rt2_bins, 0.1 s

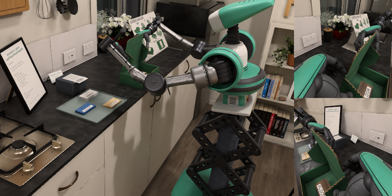R 593 -86 1071, -36 60 -72, 79 61 11, 42, tips 14 18 124, 21 75 125, 4 75 125, -12 75 122, -27 77 109. L 604 95 1071, -37 -59 -72, -76 64 -12, 42, tips 14 -17 125, 21 -74 125, 4 -74 125, -12 -75 122, -28 -78 109. Base. Camera -172 1481 1631, 37 -81 -46, -90 -44 6

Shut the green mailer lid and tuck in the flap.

0 123 129 124 129 115 128 147 128 128 128 128 128 128 128 128 128 128 128 128 128 128 128 123 128 123 127 114 128 147 128 128 128 128 128 128 128 128 128 128 128 128 128 128 128 128 128 128
